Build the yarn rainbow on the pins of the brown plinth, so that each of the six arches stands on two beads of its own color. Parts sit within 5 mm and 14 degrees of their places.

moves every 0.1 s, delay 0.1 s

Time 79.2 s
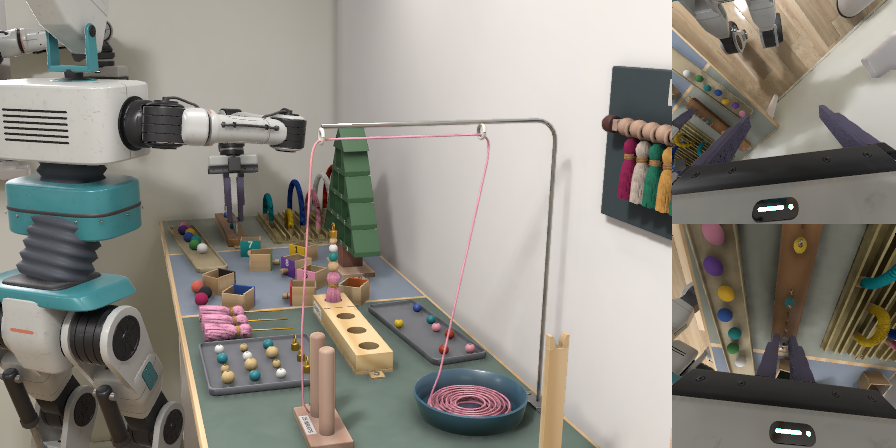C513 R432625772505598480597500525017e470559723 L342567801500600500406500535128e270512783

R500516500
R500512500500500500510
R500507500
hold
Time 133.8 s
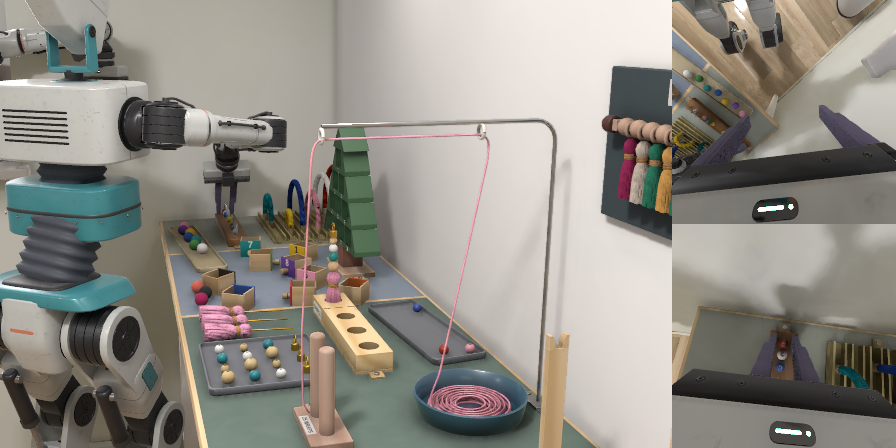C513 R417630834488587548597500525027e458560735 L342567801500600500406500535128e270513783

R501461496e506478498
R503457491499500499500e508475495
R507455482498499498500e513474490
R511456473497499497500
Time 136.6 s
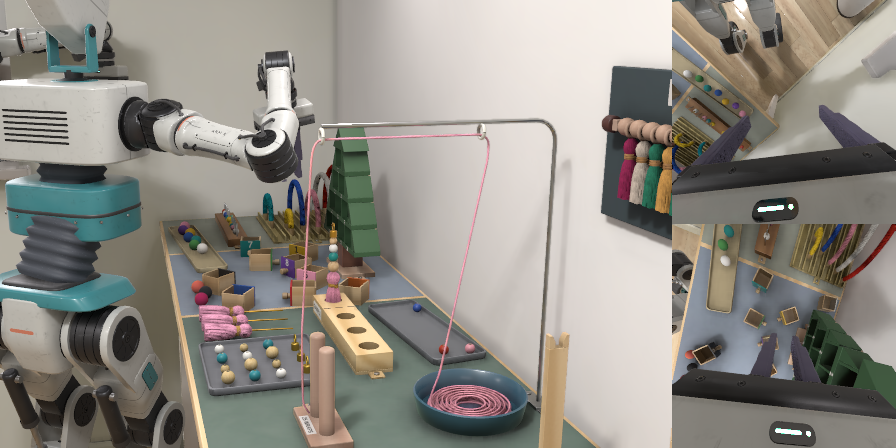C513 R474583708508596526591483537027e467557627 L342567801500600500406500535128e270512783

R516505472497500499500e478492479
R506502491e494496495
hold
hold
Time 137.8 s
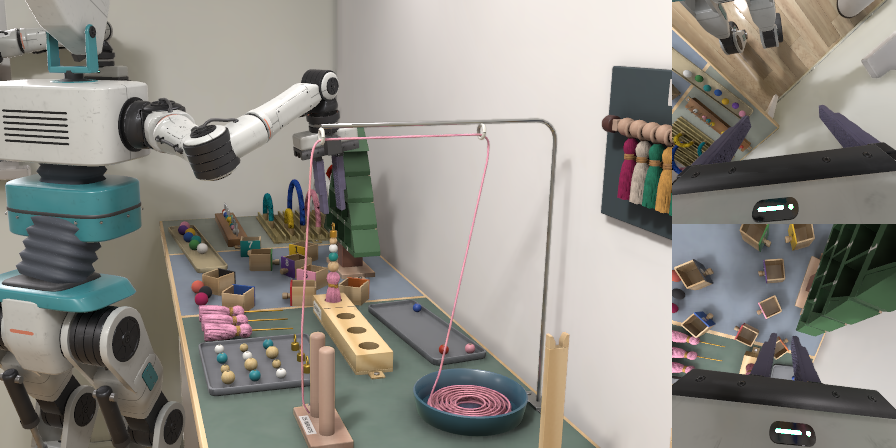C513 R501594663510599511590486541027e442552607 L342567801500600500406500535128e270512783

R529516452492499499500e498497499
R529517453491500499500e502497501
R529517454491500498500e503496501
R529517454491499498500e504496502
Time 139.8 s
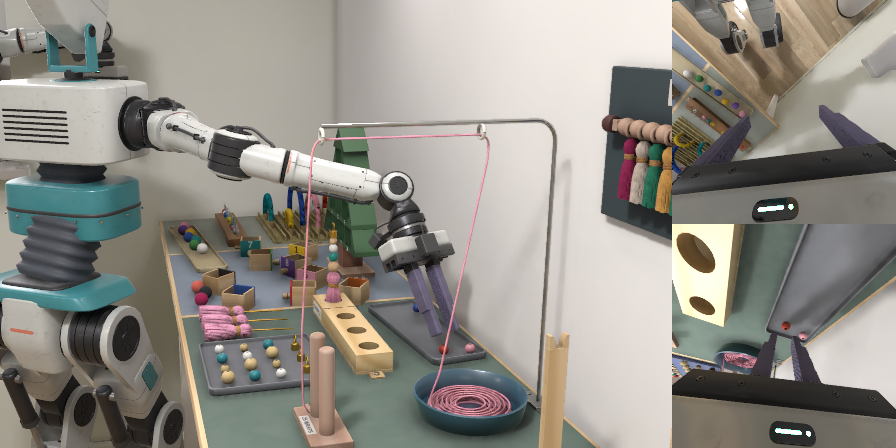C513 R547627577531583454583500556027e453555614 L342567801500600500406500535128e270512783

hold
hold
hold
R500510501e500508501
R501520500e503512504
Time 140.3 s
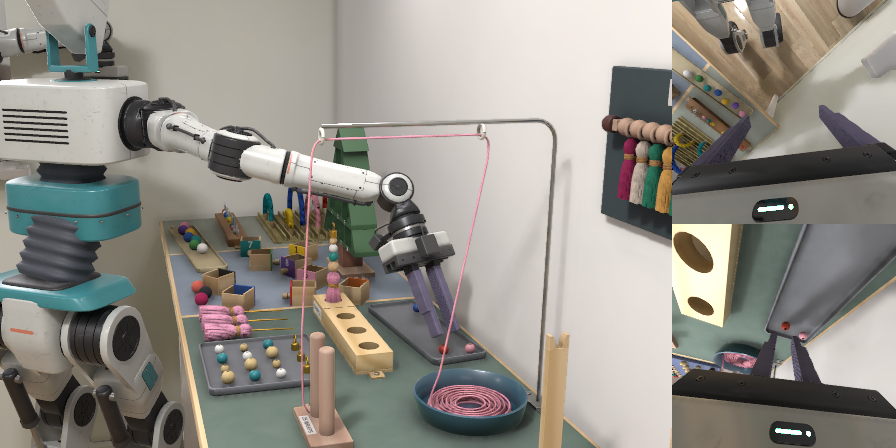C513 R547627577531583454583500556027e453555614 L342567801500600500406500535128e270512783

R501520500e504510504
R500513500e501506502
R499506500
hold
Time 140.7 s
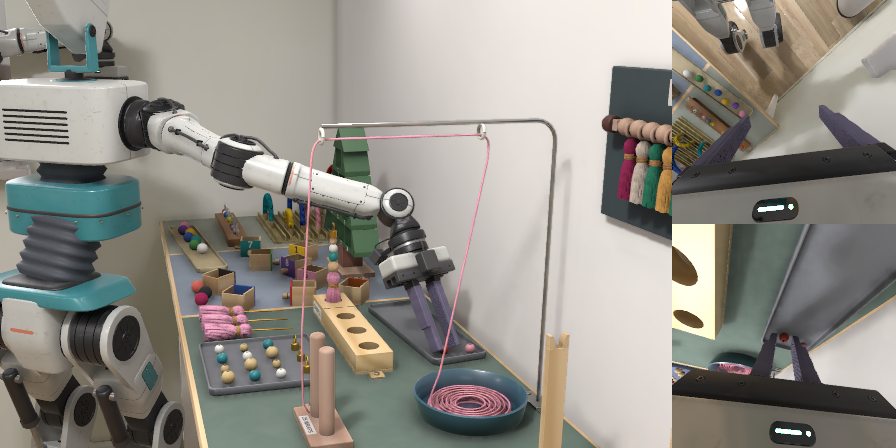C513 R547635577531583454583500556027e454559615 L342567801500600500406500535128e270512783

R500500500
R500500500500500500485
hold
R500500500
hold
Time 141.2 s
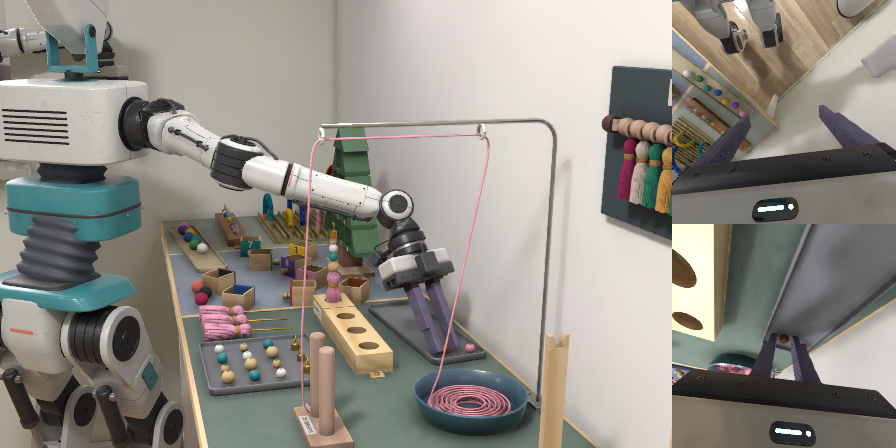C513 R547635577531583454583500556021e454559615 L342567801500600500406500535128e270512783

hold
hold
R500500500500500500494
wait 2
R500486501
R499471502
R496461510501501500500e490483492
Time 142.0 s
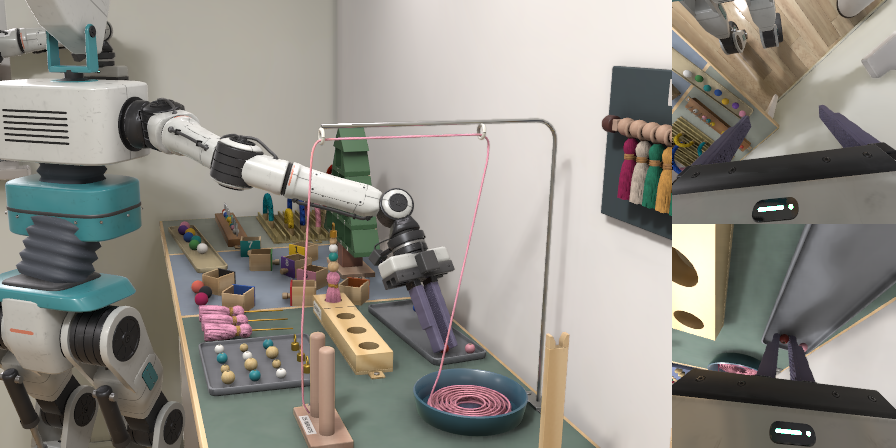C513 R547633577532583454583500556017e453558615 L342567801500600500406500535128e270512783

R492457519502503499500e490482491
R487460529502505499500e487482491
R482467536503506499500
R479475542505506500500
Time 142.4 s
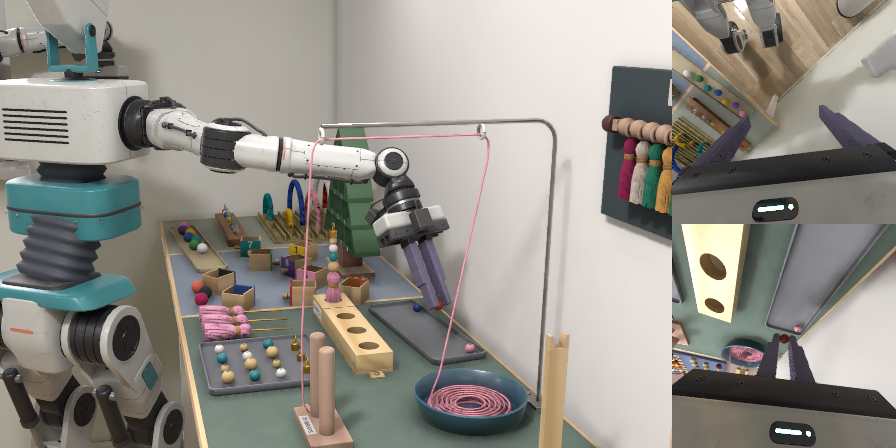C513 R544615585531584455585497553017e449550611 L342567801500600500406500535128e270512783

R476481545506506500500
R474487546506507500500e490497495
R472491547506507500500e492501496
R471496547506506500500e494502497
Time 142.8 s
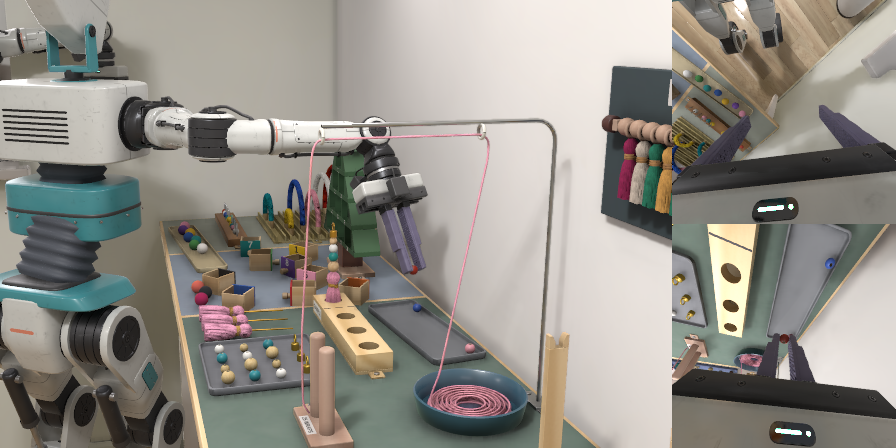C513 R532605607528587459590492544017e443546608 L342567801500600500406500535128e270512783

R470500547507506501500e495504497
R469502547508505501500e499506500
R468505547508505501500e499507499
R467508547508505501500e500508500
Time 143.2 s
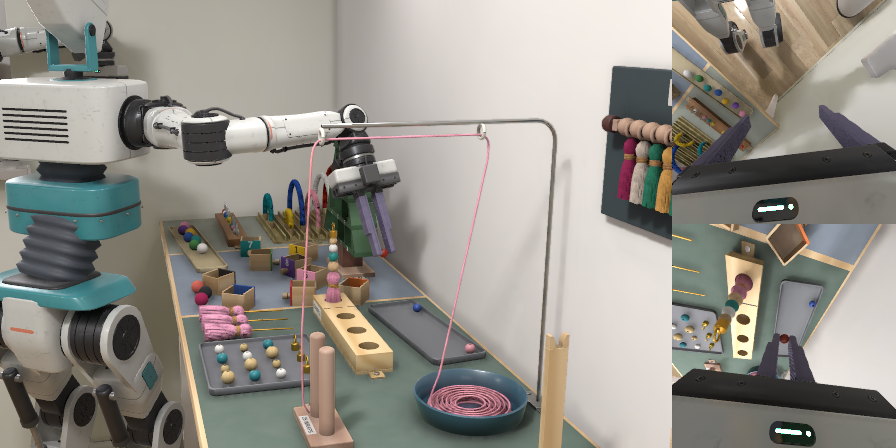C513 R521604625526590465592488537017e441547607 L342567801500600500406500535128e270512783

R468509547508504502500e501509500
R468511546508503502500
R467512546508503503500e505497502
R466513545508503504500e507494502
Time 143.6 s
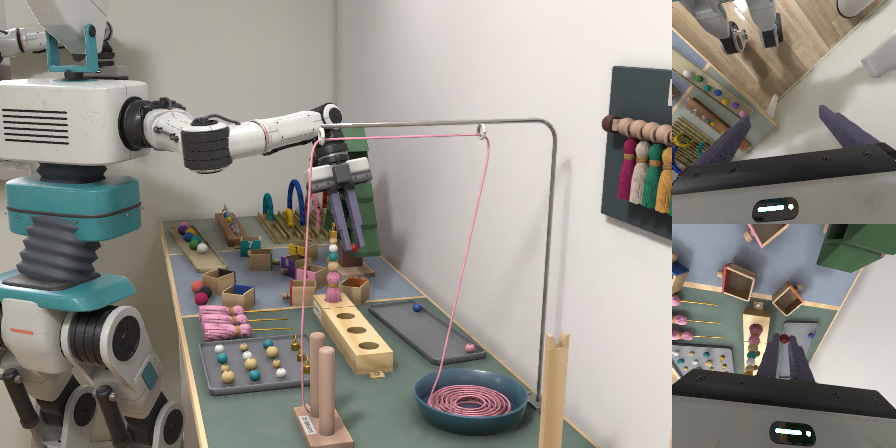C513 R507608645523594473594485530017e442550607 L342567801500600500406500535128e270512783

R466514545508502504500e510501506
R467514546509501504500e511507506
R468512546509501505500e514507508
R468510546508500506500e519508512
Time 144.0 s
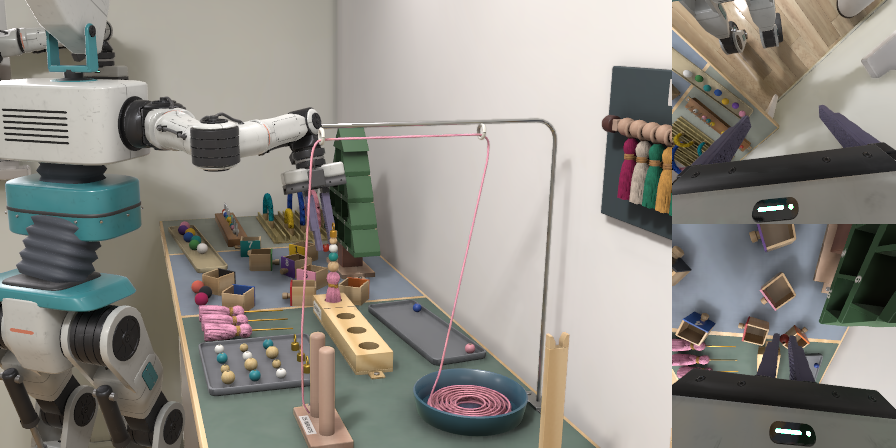C513 R493613664518597483596487525017e446550609 L342567801500600500406500535128e270512783

R469508547507500507500e525506517
R470505548506499508500e530505523
R472500549505499508500
R475493548503499507500
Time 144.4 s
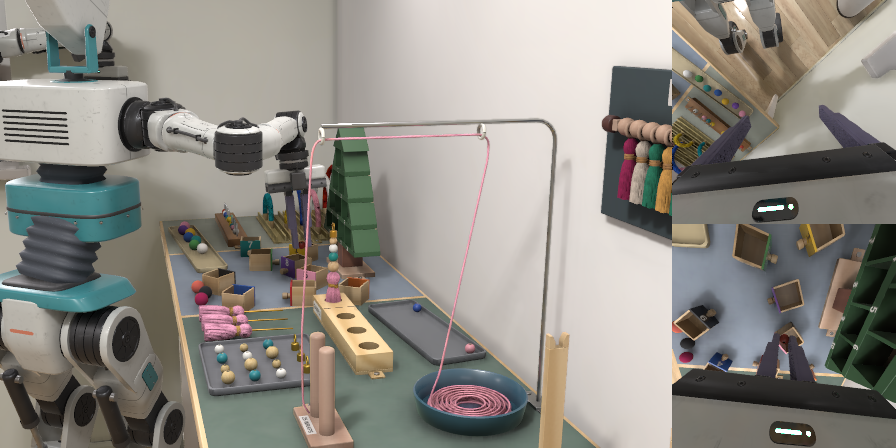C513 R479617685508599493597494524017e457552617 L342567801500600500406500535128e270512783

R477488547500498507500
R479483547498498506500
R480481546496499504500
R480480545494499502500
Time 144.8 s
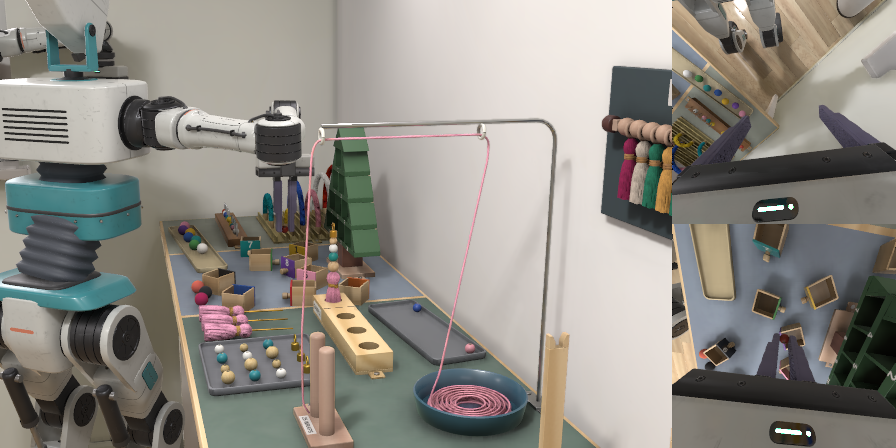C513 R469612706498600493596503526017e474550636 L342567801500600500406500535128e270512783

R480480544492498501500
R479483544491498500500
R478486544490499498500e508486578
R476492543489499496500e499484579
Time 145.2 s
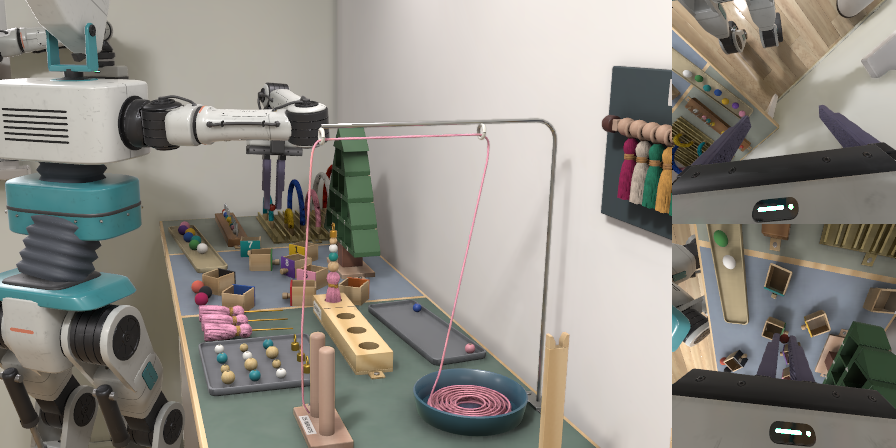C513 R460603726497598482596508527017e485546667 L342567801500600500406500535128e270512783

R474497543489499495500e490484577
R472506542489499495500e480481576
R473512541490500494500e471476571
R475519539490500494500e464481566
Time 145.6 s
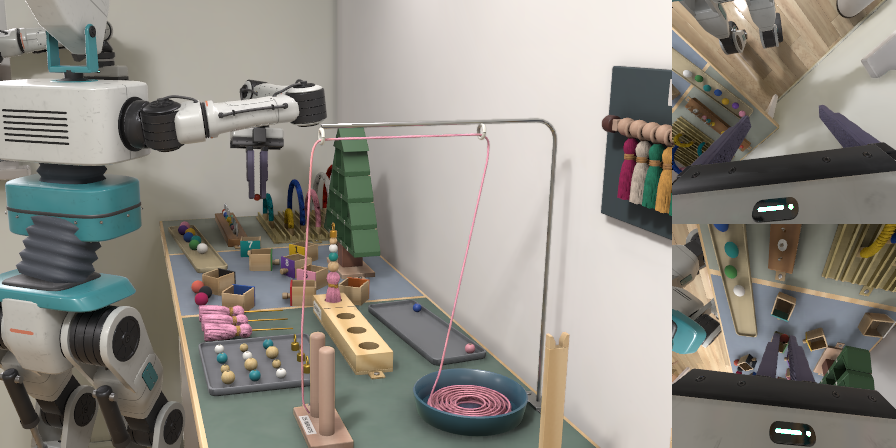C513 R449602744503593464596507527017e481538702 L342567801500600500406500535128e270512783

R476525536491500494500e461498561
R478529532493500495500e463511551
R481529526494500496500
R487523518496500497500
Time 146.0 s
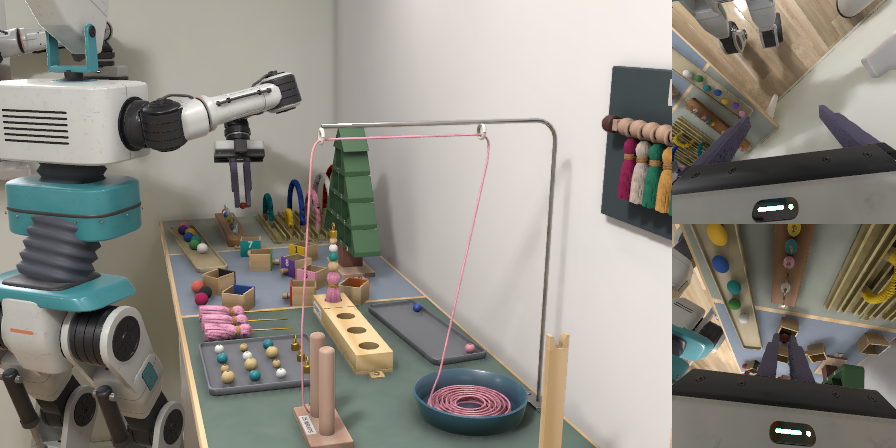C513 R438612760511586450597502525017e465536729 L342567801500600500406500535128e270512783

R492516511498500498500
R496508505
R499503501
R500501500
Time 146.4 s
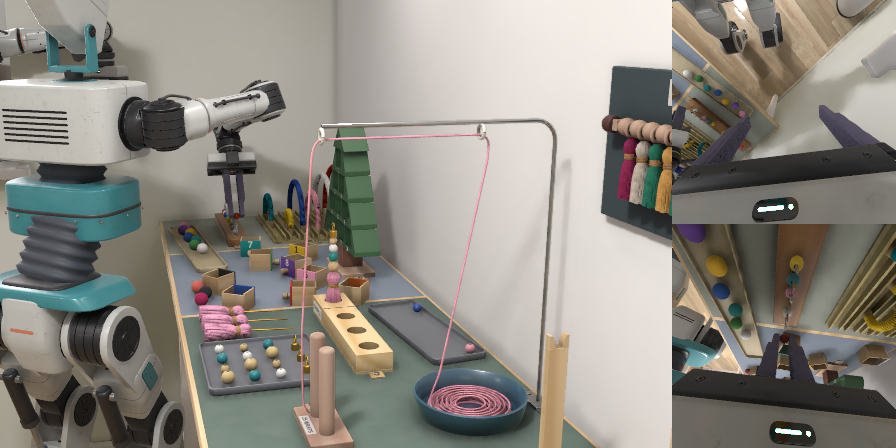C513 R434619766514583446597500525017e456541738 L342567801500600500406500535128e270512783

hold
R500501500
R500504500
R500508500
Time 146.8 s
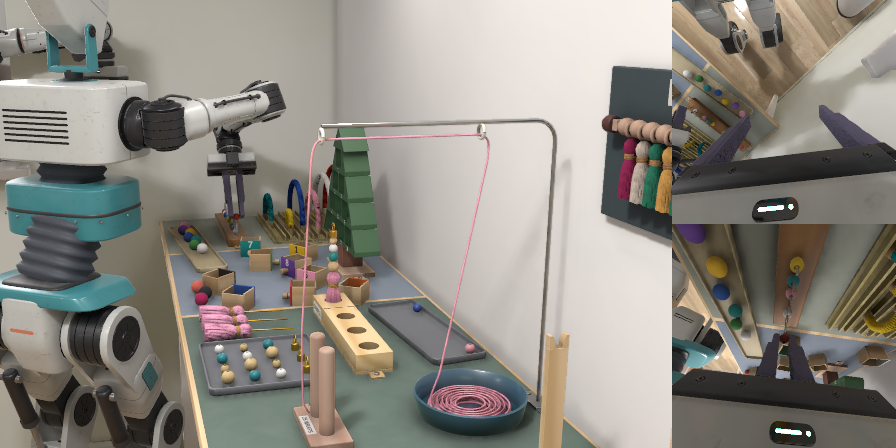C513 R434619766514583446597500525017e456541738 L342567801500600500406500535128e270512783

R500510500
R500511500
R500514500
R500517500
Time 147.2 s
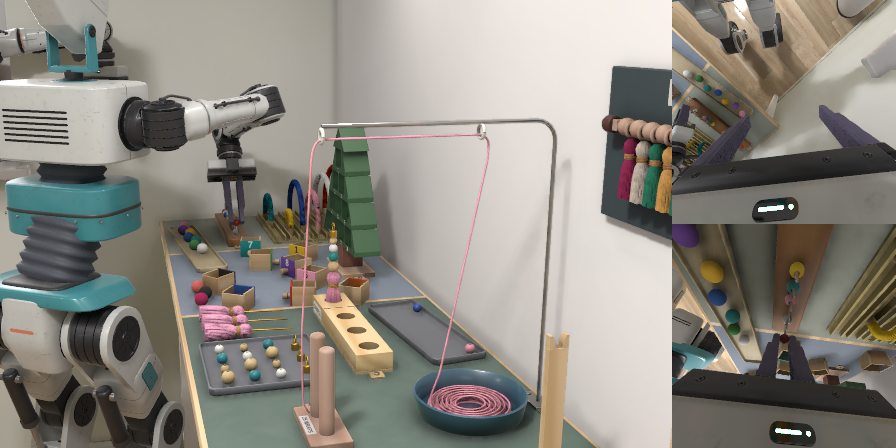C513 R434624766514583446597500525017e456543738 L342567801500600500406500535128e270512783

R500516500
R500512500500500500510
R500507500
hold
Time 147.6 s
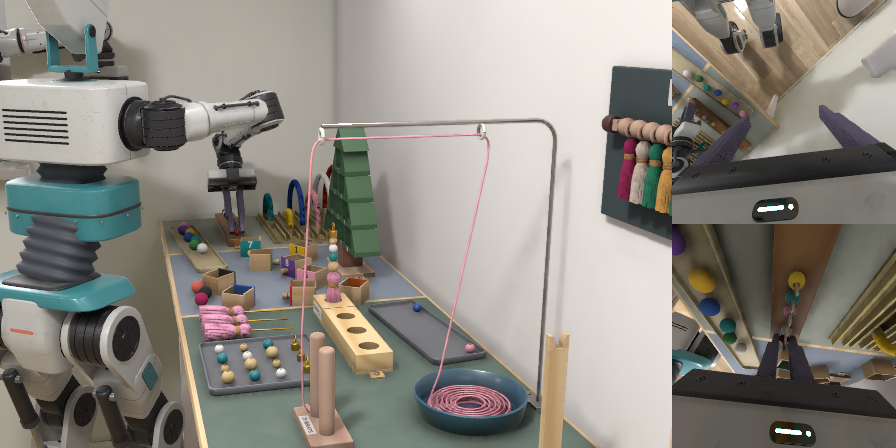C513 R434630766514583446597500525017e455547739 L342567801500600500406500535128e270512783

hold
hold
hold
R500487501
R501475500
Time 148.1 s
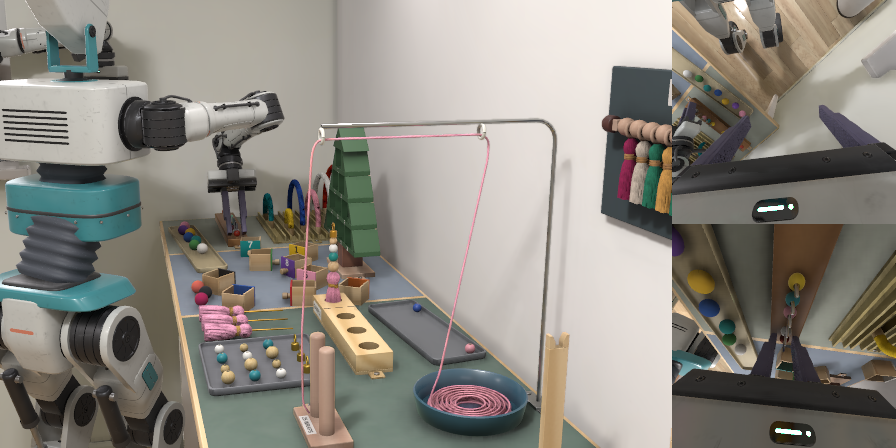C513 R434630766514583446597500525027e455547739 L342567801500600500406500535128e270512783

R502477495502501501500
R504486488505503503495
R509492478509506505500
R513494468513508506500
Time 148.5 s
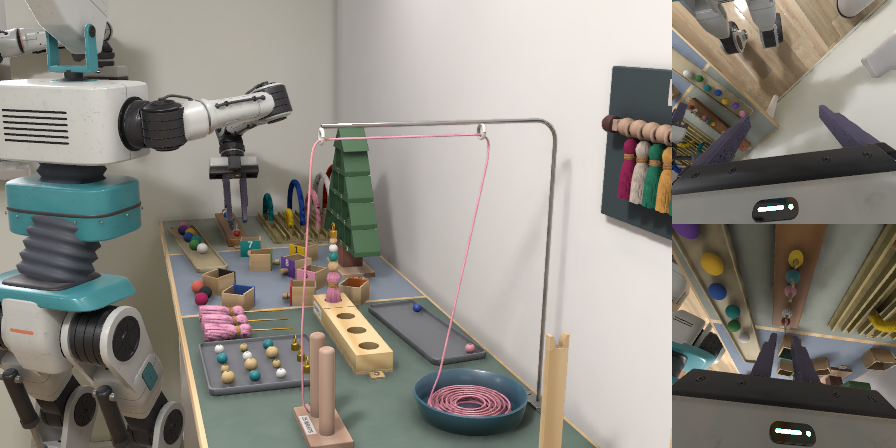C513 R436621761508588453598502520026e465540729 L342567801500600500406500535128e270512783

R515494462515510507500
R517493460516511506500
R519492459515512505500
R521490457514513505500
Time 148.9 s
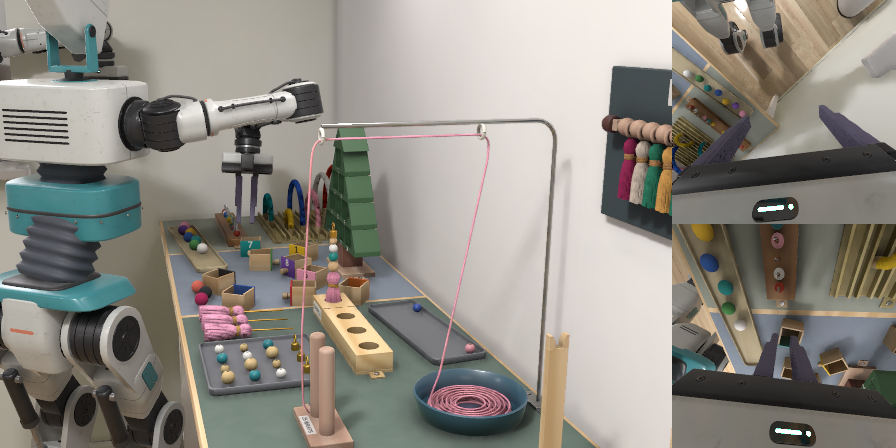C513 R442618746496596473600506508022e480538705 L342567801500600500406500535128e270512783

R523488456514514504500
R525487455514514502500
R528486455512515501500
R531485455511515500500
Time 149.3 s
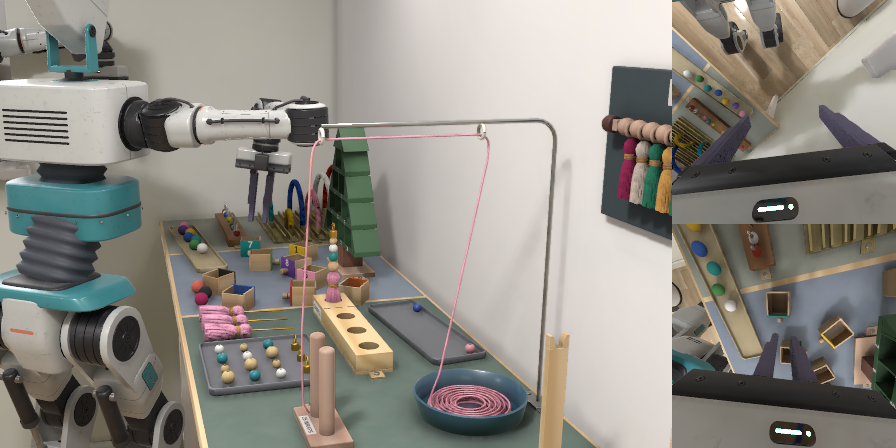C513 R454612724488599500598512486022e482549652 L342567801500600500406500535128e270512783

R533484455509515499500e461538428
R534483455508515499500e456537441
R535483456506515499500e457518450
R536483455505515498500e458495457
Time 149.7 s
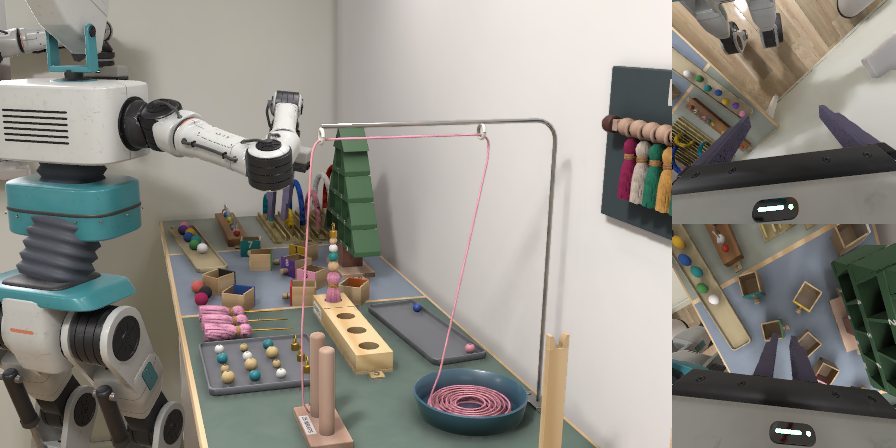C513 R467606708490598516594515468022e468562629 L342567801500600500406500535128e270512783

R538483455503515498500e463485465
R540482456502515498500e470484475
R542483457501516497500
R542484458500516497500
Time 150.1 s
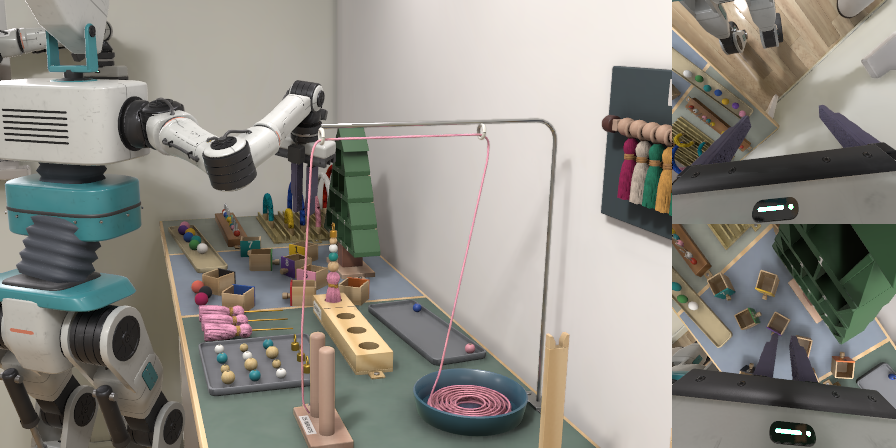C513 R483598689498597523584514448022e451559613 L342567801500600500406500535128e270512783

R542486458499515498500
R543487458499515498500e491483493
R543489457498516497500e497482497
R544491457497516497500e503488501
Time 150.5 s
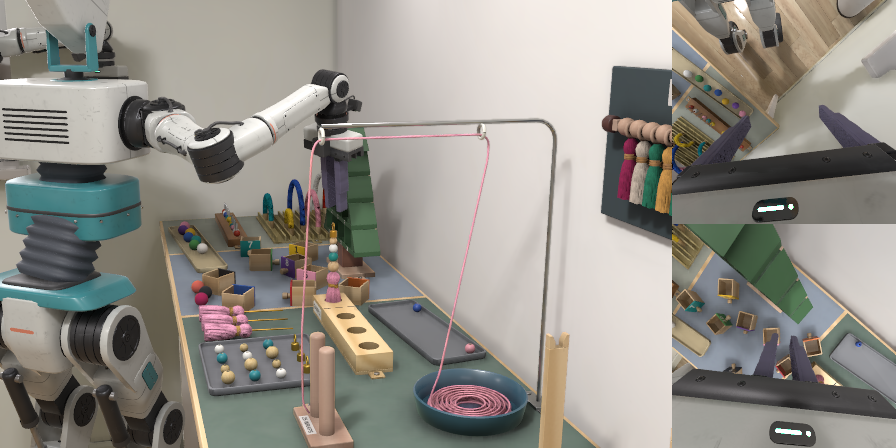C513 R502591670506597523570512430022e445554609 L342567801500600500406500535128e270512783

R544495458497516498500e506493503
R544499457497517498500e506492503
R543504455497517497500e507495504
R542506455497517496500
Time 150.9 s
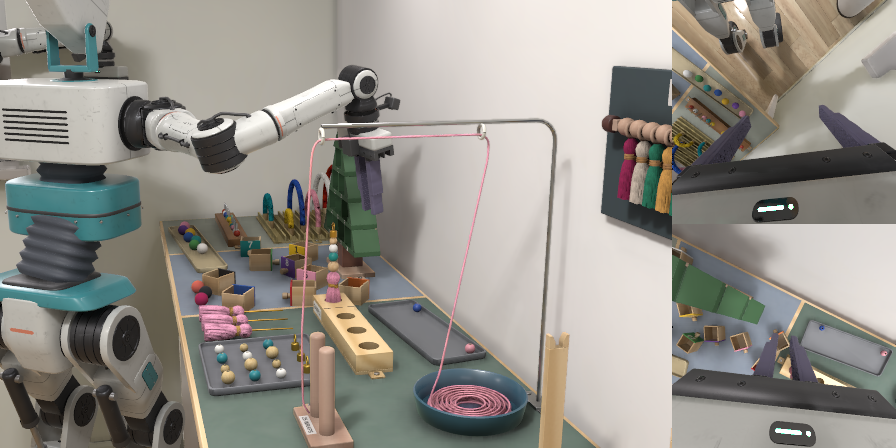C513 R521590651514598517550508414022e447550610 L342567801500600500406500535128e270512783

R540511455498517495500
R538516453499516493500
R535521453499516492500e501510501
R532524453499516491500
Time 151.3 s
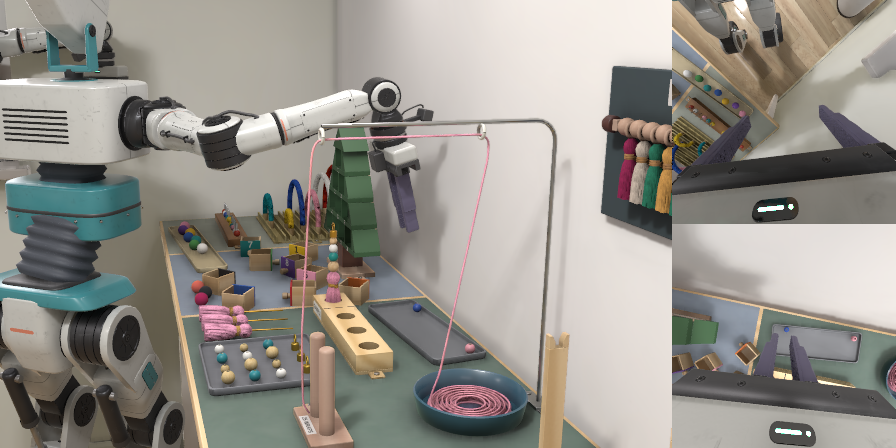C513 R537595630525596511528503404022e449549611 L342567801500600500406500535128e270512783

R529527453500515489500
R526530452500514487500
R523532451499514486500
R522532452499514486500e490527499
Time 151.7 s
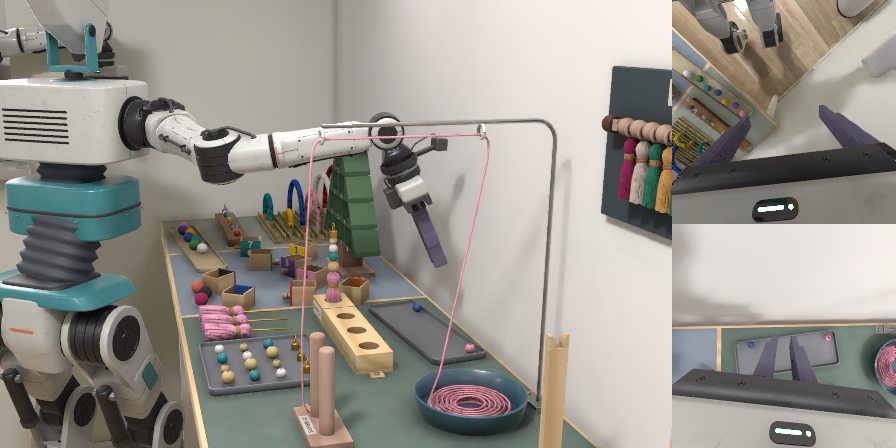C513 R549607609542591504506501400022e447555610 L342567801500600500406500535128e270512783

R519532454499513485500
R516531457498511485500
R513528461498510487500
R512524467498509488500
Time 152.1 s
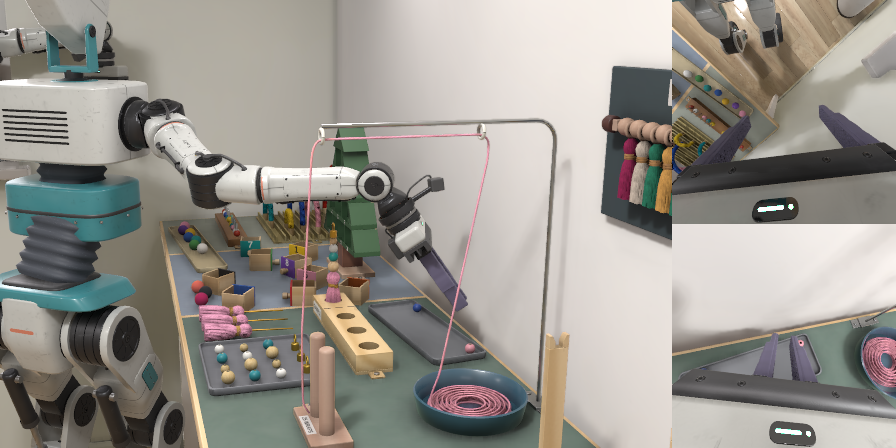C513 R556620589559580493488500401022e443566610 L342567801500600500406500535128e270512783

R509517477498506492500
R505509488499503495500
R503504495499502497500
R501503497
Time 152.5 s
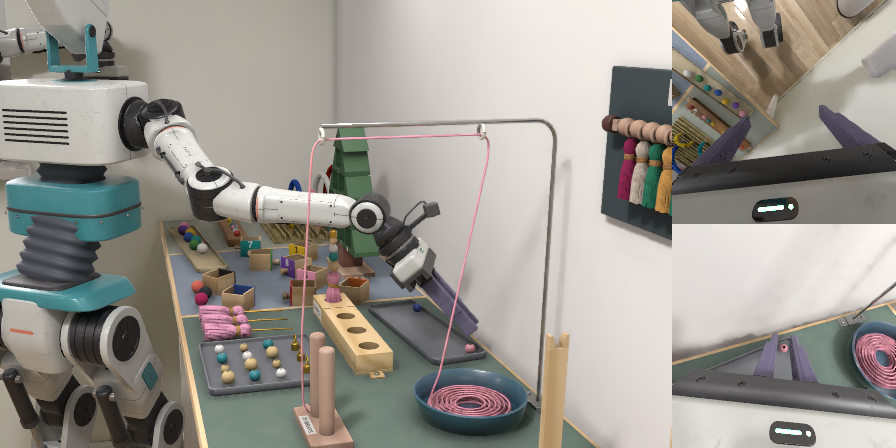C513 R559626580567573486480500402022e443573612 L342567801500600500406500535128e270512783

R502501499
hold
hold
hold
R500510500
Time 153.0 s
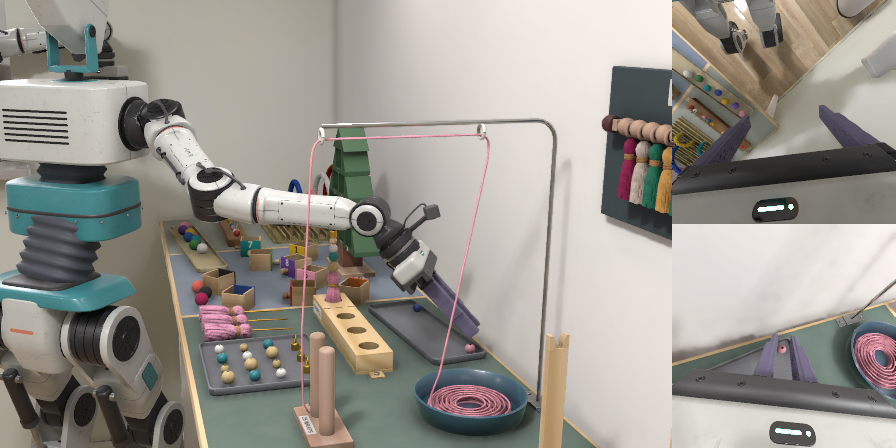C513 R560626579567573486480500402022e443573612 L342567801500600500406500535128e270512783

R500520500
R501520500
R500514500
R500507500
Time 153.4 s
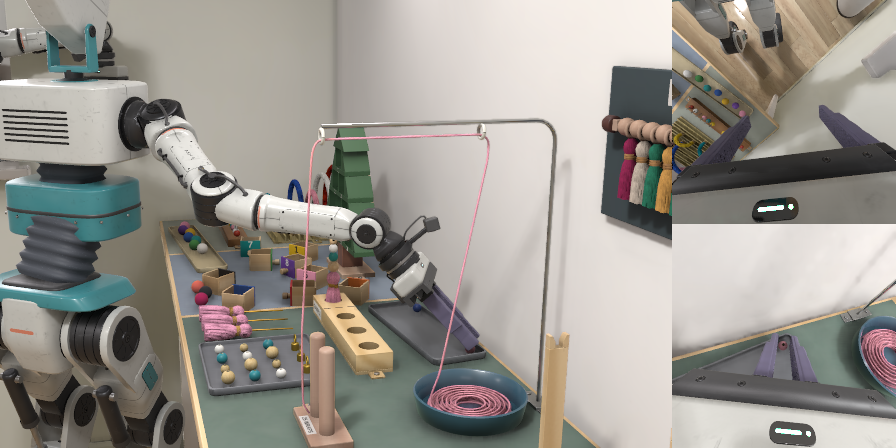C513 R560633579567573486480500402022e444575614 L342567801500600500406500535128e270512783

hold
hold
R500501500500500500490
hold
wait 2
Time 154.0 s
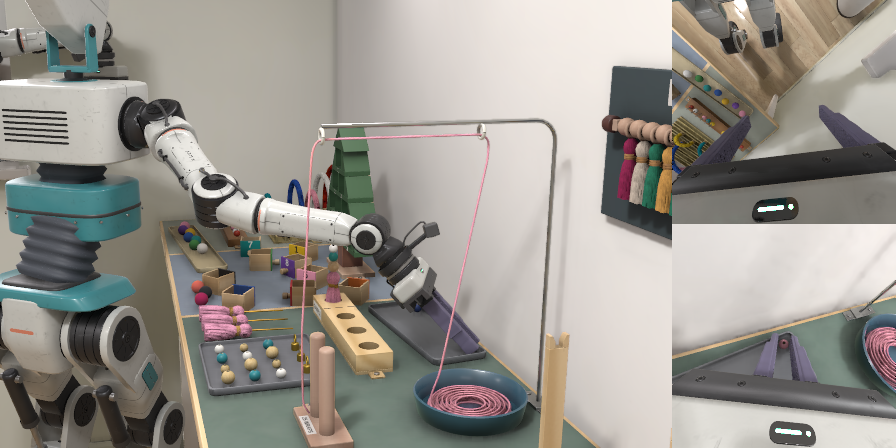C513 R560634579567573486480500402022e444576614 L342567801500600500406500535128e270512783

hold
hold
R500500500500500500494
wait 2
R500486500
R500470501e496489493
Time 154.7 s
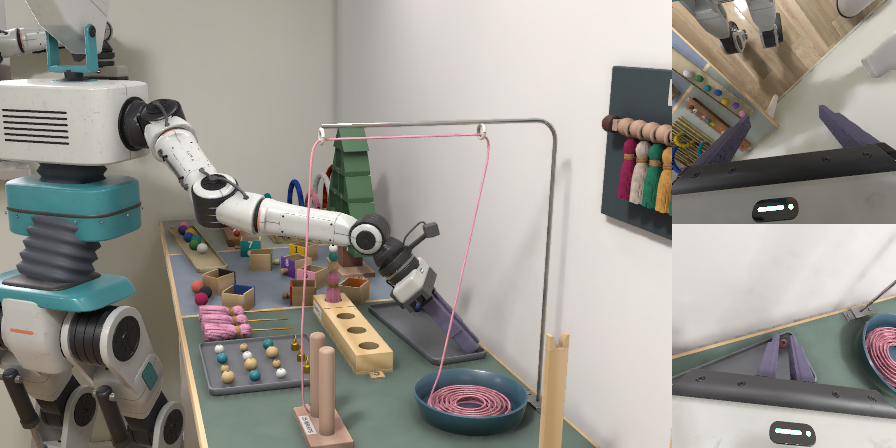C513 R560634579567573486480500402017e444576614 L342567801500600500406500535128e270512783

R500457505501499501500e497483492
R500450510502497502500e499478492
R500445520502494503500
R498444529502491504500
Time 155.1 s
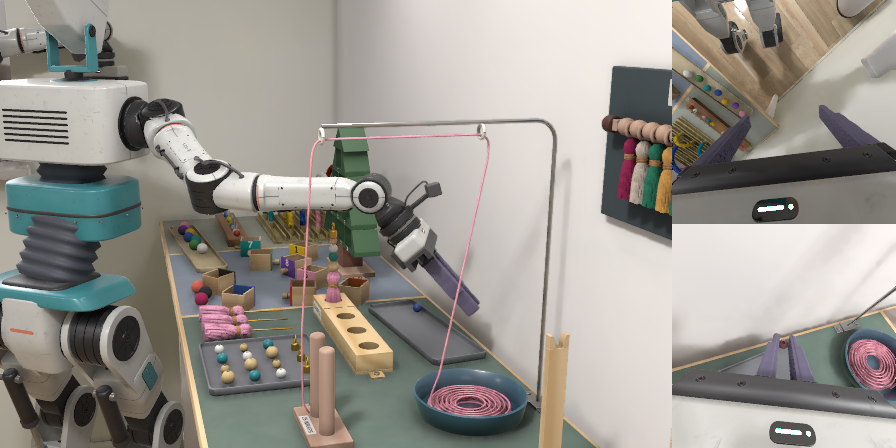C513 R560614582566574489483501402017e443569611 L342567801500600500406500535128e270512783

R494447536503488504500
R490452542504486505500
R486458547504485505500e501483498
R482463552504483505500e500489499
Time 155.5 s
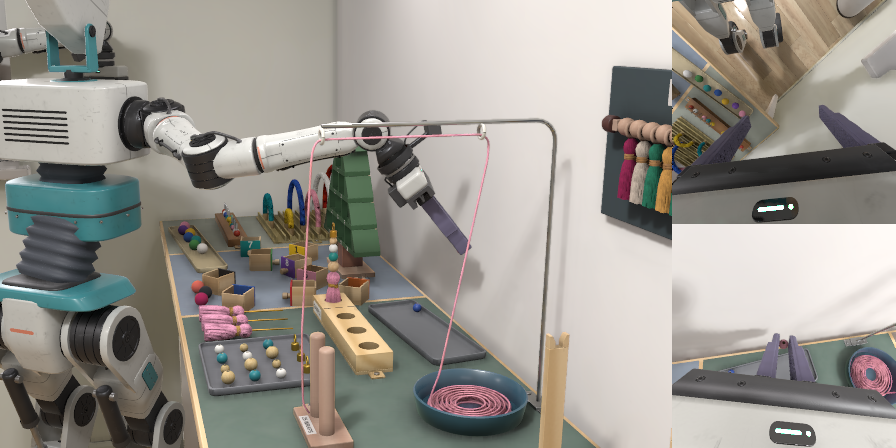C513 R556592599561579504501505400017e443557608 L342567801500600500406500535128e270512783

R477468555504481505500
R472474556504481505500
R468480557504481504500
R466484557505480504500
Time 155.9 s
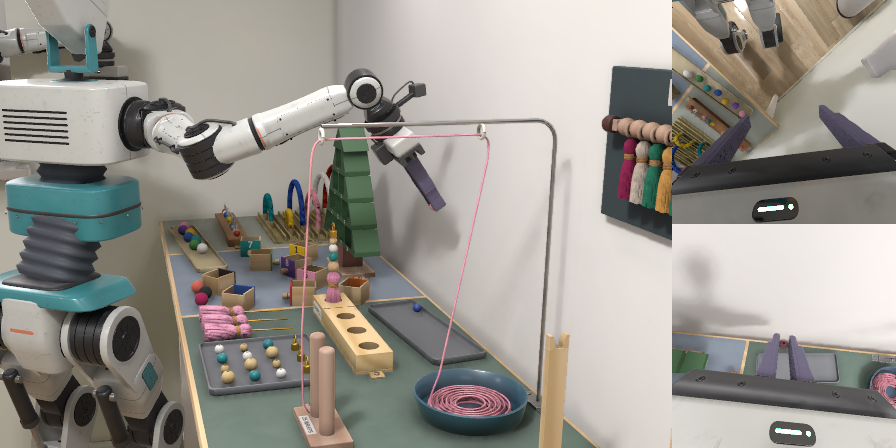C513 R545578623552582523527510404017e442552607 L342567801500600500406500535128e270512783

R464489557505480504500e497505499
R462493557504480503500e499510500
R460496556504481503500
R459499555504481503500
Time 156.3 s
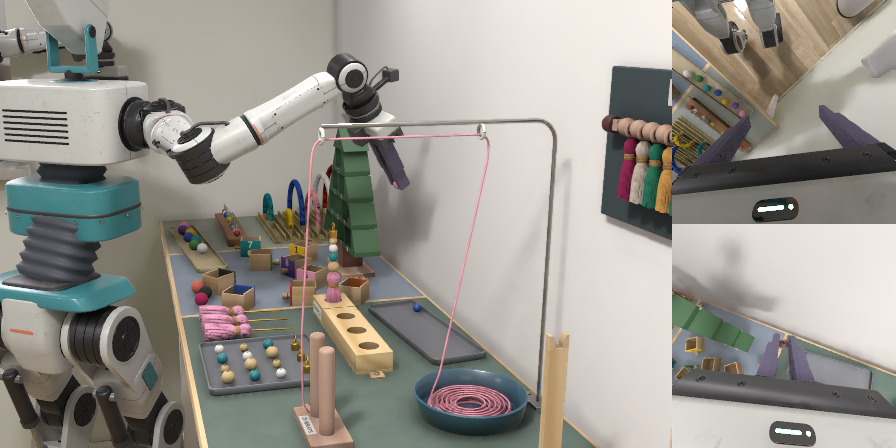C513 R529574648539583541553517417017e439554606 L342567801500600500406500535128e270512783

R459502555505482503500
R458503555505482503500e501514502
R458505554504482502500e503514503
R458506554504483502500e505511504
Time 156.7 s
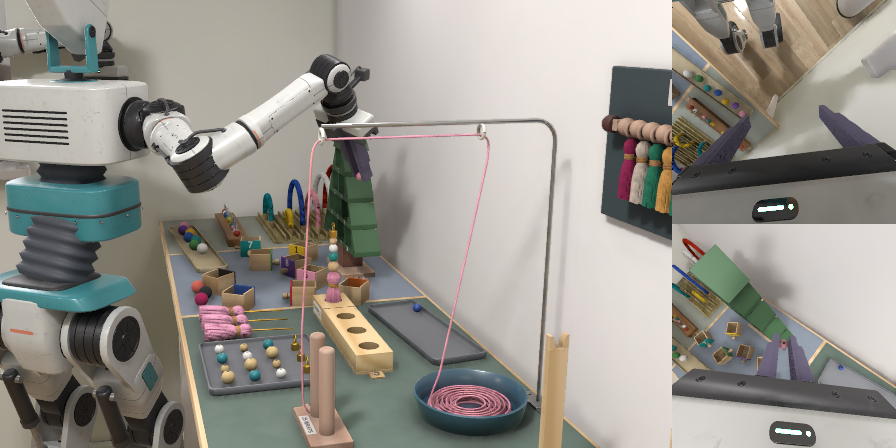C513 R511574672523581554572523435017e438558606 L342567801500600500406500535128e270512783

R458507554504484502500e507510505
R458508554504484502500e509510506
R458509554504484501500e511508507
R459509554505485501500e513506508
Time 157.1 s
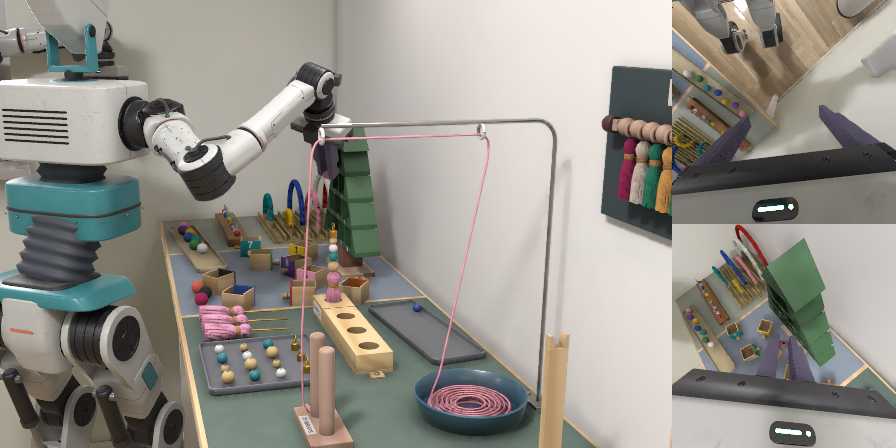C513 R490578698505579561587527458017e442562609 L342567801500600500406500535128e270512783

R460510554504485501500e519503511
R460510554504486501500e523499514
R461511554503487501500e527496516
R462511554503487500500e531493520
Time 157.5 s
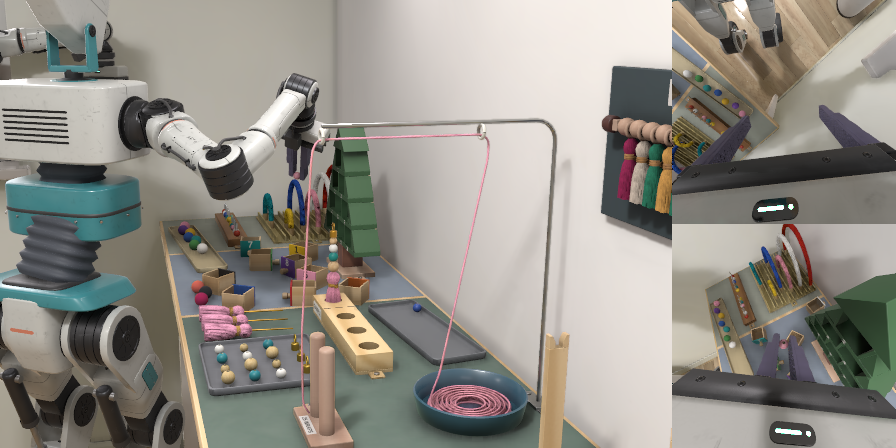C513 R473583721491577564593529478017e452562615 L342567801500600500406500535128e270512783

R463511554504487500500e533491525
R464511555504488499500e536487531
R466512555503489498500e539484540
R466512556503490498500
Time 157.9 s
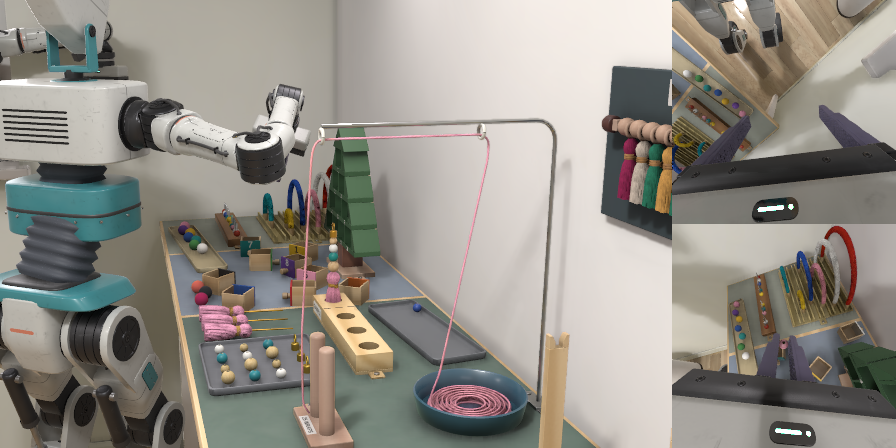C513 R457589744480575563596528497017e469556629 L342567801500600500406500535128e270512783

R467512557503491498500
R469513557503492497500
R471514557504492496500
R472515557504493495500
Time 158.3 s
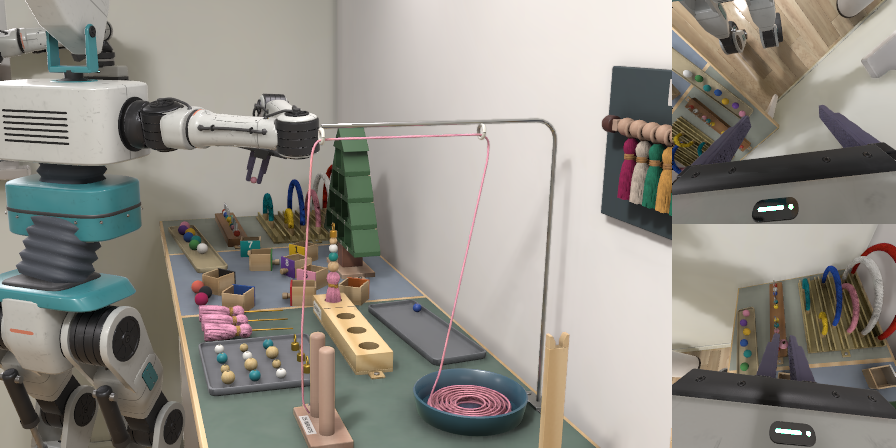C513 R443595769475574562597524511017e483548655 L342567801500600500406500535128e270512783

R474515554504495495500
R477515551503496495500e505492563
R479517549503496494500e500492560
R481519549504497493500e494498560
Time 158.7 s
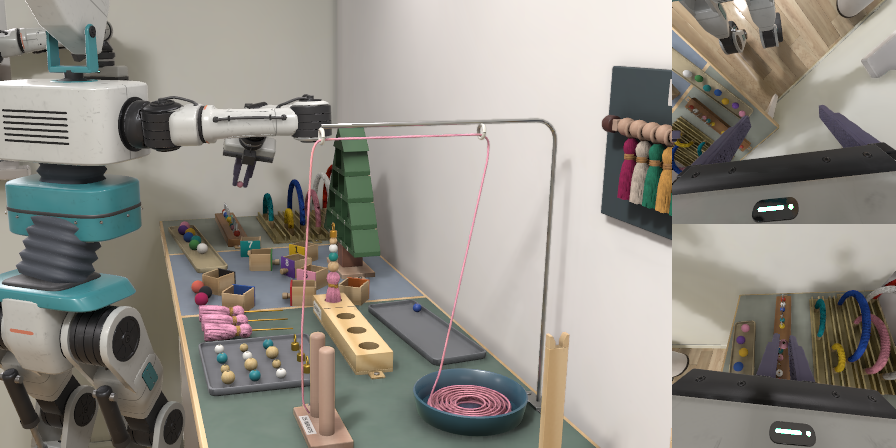C513 R433601788475574563597517518017e486546677 L342567801500600500406500535128e270512783

R482521548504497493500
R482523547504498493500
R483525544504498494500
R485525539503499494500
